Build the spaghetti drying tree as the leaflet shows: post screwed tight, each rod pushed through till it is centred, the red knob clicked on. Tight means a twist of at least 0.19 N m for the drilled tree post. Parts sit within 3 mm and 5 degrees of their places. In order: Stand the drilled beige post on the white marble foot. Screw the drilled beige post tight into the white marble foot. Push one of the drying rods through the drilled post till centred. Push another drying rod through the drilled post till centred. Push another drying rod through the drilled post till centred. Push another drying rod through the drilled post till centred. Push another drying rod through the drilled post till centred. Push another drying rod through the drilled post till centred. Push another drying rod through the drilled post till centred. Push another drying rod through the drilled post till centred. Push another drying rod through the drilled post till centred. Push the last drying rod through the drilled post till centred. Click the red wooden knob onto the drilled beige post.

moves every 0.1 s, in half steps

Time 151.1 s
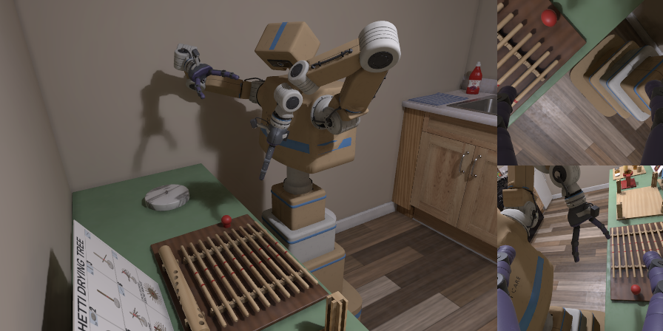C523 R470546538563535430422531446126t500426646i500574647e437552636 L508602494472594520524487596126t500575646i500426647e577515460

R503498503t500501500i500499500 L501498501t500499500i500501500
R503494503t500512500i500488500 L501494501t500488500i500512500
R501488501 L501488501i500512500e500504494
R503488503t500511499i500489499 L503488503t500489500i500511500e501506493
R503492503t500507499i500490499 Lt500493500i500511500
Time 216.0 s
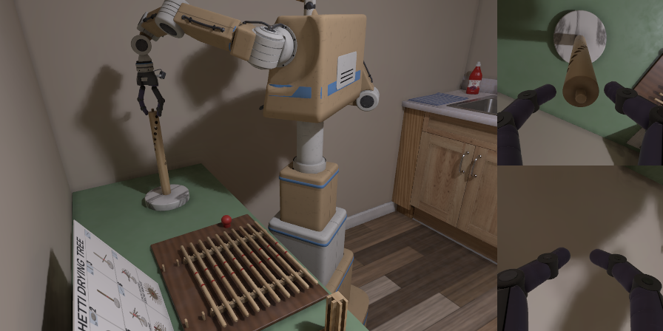C523 R512592645419544540451489413019t500482646i500517646e623576598 L405568550500600500586500448049t500533646i500468646e445490513

Lt500495500i500504500
hold
Li500504500
Lt500496500i500504500
Lt500496500i500504500
Lt500496500i500504500
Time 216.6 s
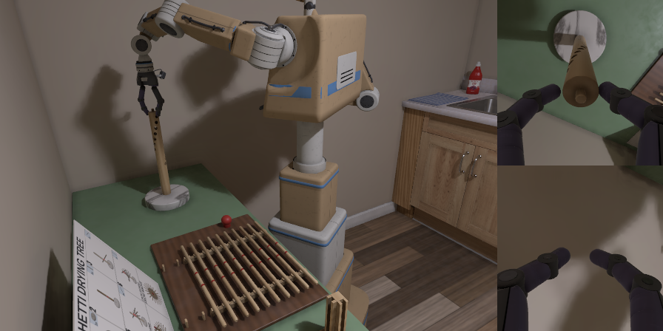C523 R512592645419544540451489413019t500482646i500517646e623576598 L405568550500600500585500448037t500526646i500473646e445490513

Lt500501500i500504500
Lt500501500i500504500
Li500504500
Li500499500
Lt500490497i500513496
Lt500480493i500526489
L504498499500508500500t500474489i500536482
L504496499500544500500i500535483
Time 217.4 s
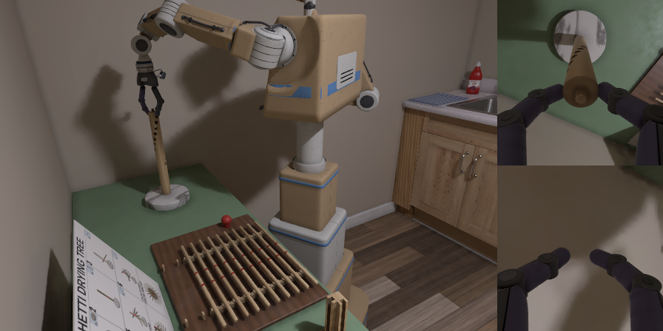C523 R512592645419544540451489413019t500482646i500517646e623576598 L405568550500600500584500446029t500524645i500478646e445490513

L504496499500584500500t500475490i500535483
L504496499500606500500
L504496499500606500500
L504496499500610500500e503498501
L503496497500608500500
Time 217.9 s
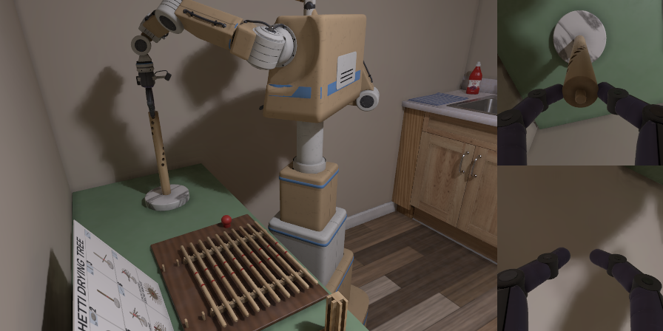C523 R512592645419544540451489413019t500482646i500517646e623576598 L405568550500600500513500401029t500523645i500478646e446487513

L503496497500608500500e499506504
L504496499500610500500
L503496497500608500500e499504504
L503496497500610500500e500506506
L503496497500608500500
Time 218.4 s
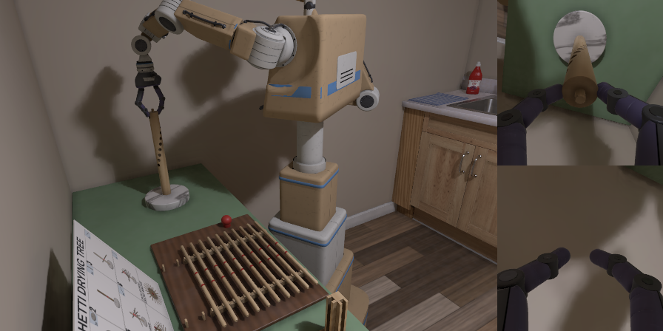C523 R512592645419544540451489413019t500482646i500517646e623576598 L405568550500600500425500434029t500523645i500478646e446487513

L505496496500610500500e502502506
L503496497500608500500
L503496497500608500500e499506504
L503496497500608500500
L503496495500610500500e501502502
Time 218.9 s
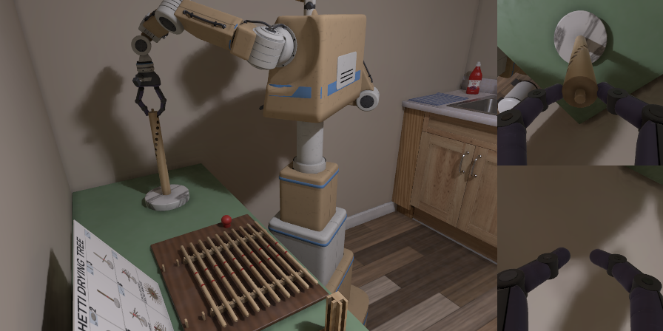C523 R512592645419544540451489413019t500482646i500517646e623576598 L405568550501600500404501527029t500523645i500478646e446487513

L503496495501608502500e499504503
L503496495500610500500
L503496495500610500500e501502504
L501496496500610500500e499506504
L501496496500608500500
